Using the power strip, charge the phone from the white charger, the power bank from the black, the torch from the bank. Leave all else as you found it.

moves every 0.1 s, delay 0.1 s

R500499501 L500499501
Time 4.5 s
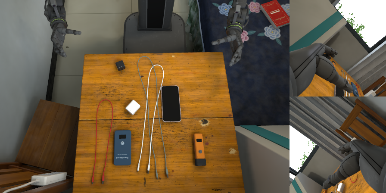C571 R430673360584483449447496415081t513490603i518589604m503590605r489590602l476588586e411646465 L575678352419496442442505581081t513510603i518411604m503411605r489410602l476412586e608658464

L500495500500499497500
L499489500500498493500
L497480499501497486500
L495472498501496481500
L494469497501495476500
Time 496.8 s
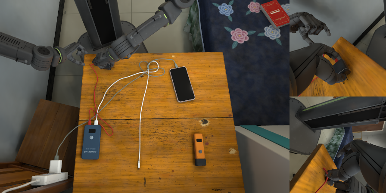C571 R433708363559581494511500599029t513510605i513568605m505537562r492534555l482533550e347633360 L457718361501600500599499488042t510486604i521439605m504423605r491464547l482465543e534661403

Lt500502500i500498500m501499500
Lt500502500i500497500m501498500
Lt500506500i500493501m501495500r500500501l500500501
Lt502515500i499484501m501489500r500501504l500502502
Lt503518500i499479500m501486499r500501503l501503503
Lt504516499i498481498m502487498r500501505l500501503
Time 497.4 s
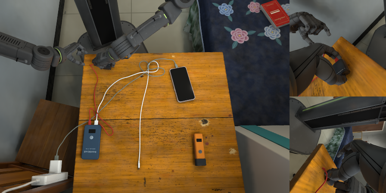C571 R433708363559581494511500599029t513510605i513568605m505537562r492534555l482533550e347633360 L457718361502600500599498488050t510489604i522435605m504420606r491464548l481465544e534661403

Lt502505500i497488498m502492499r500500503l500500503
L500499501t500497500i498499499m501499500r500500503l500500502
Lt499495501i500506501m499504501
Lt500496500i501507501l501500501
L500499501t500498500i501505501m499504500r500500501l501500501
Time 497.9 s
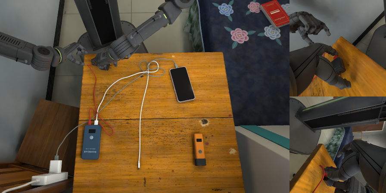C571 R433708363559581494511500599029t513510605i513568605m505537562r492534555l482533550e347633360 L457719361502600500599498488080t513503604i519415604m506406605r491465553l481467548e534661403

Lm500502500l500500501
Ll500500501
Lr500501501l500500501
hold
hold
L501494501t500493500i500505500m500506500
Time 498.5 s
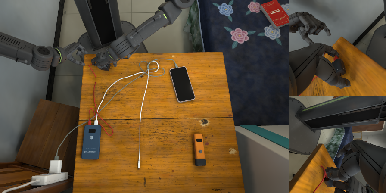C571 R433708363559581494511500599029t513510605i513568605m505537562r492534555l482533550e347633360 L456718361502600500599498488072t513500604i520421605m505410605r491466555l482467550e534661403

L501487501t500488500i500511500m500512500
L501479500t500487500i500512500m500513500
L502473499499498501500t500488500i500512500m500513500
L507467495494494504500t500495500i500505500m500512500
L513464491489489508500t500496500i500505500m500512500
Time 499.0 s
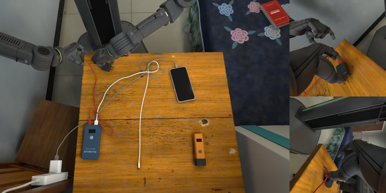C571 R433708363559581494511500599029t513510605i513568605m505537562r492534555l482533550e347633360 L457713360501600499599499488045t513487604i520434605m505424605r491466555l482467550e535659402

L520464486483485511500t500501500i500501500
L524465483480482513500t501488498i499508499m500503499r500500499l501500499
L526466481478480515500t499500500i500502500m500501500r501500500l501500500
L526466479477479516500t500497500i500503500m500503500
L527466479476478516500t502481494i499510497m500512497r500500499l500500499
